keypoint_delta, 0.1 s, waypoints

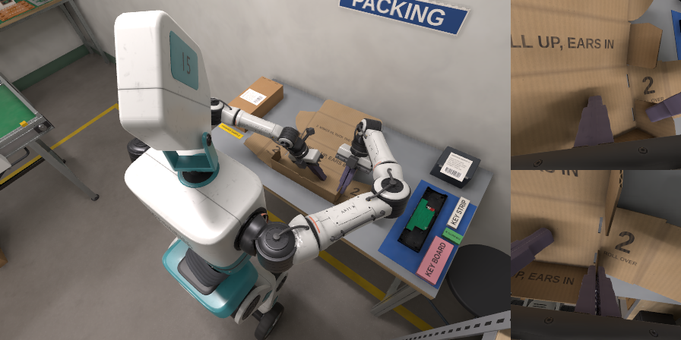R 235 921 544, -28 90 -34, 77 0 -64, 3. L 180 961 630, 53 83 -15, 66 -52 -55, 0. Base. Camera 976, -8 81 58, 99 10 0

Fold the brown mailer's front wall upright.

R501505501497502507503502501 L498511500496504499496503499 B500500500
